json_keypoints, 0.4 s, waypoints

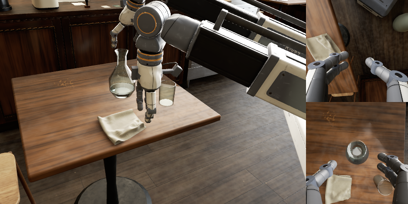R 760 -221 985, 32 -25 -91, -61 -80 1, 84, tips 0 -51 145, 12 50 147, -12 50 147. L 577 107 911, 5 -7 -100, -47 88 -9, 34, tips 0 26 145, 12 -25 147, -12 -25 147. Camera 420 653 1269, 22 -84 -50, -96 -27 4
{"right": {"points": [722.2, -191.3, 1094.5, 792.0, -179.8, 984.4, 728.9, -262.7, 985.0], "thumb": [0.0, -51.1, 145.2], "index": [11.5, 49.9, 146.6], "middle": [-11.5, 50.4, 146.6]}, "left": {"points": [571.2, 116.0, 1030.1, 564.5, 131.1, 908.2, 590.3, 83.6, 913.0], "thumb": [0.0, 26.3, 145.4], "index": [11.5, -25.0, 147.1], "middle": [-11.5, -25.2, 146.8]}}

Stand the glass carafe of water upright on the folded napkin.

{"right": {"points": [720.9, -193.2, 1094.7, 790.3, -178.8, 984.6, 730.3, -264.2, 985.2], "thumb": [0.0, -51.3, 145.2], "index": [11.5, 50.9, 146.5], "middle": [-11.5, 50.4, 146.3]}, "left": {"points": [554.2, 159.0, 1061.9, 545.3, 173.6, 940.0, 574.4, 127.4, 944.7], "thumb": [0.0, 27.2, 145.4], "index": [11.5, -25.1, 147.1], "middle": [-11.5, -25.7, 147.0]}}
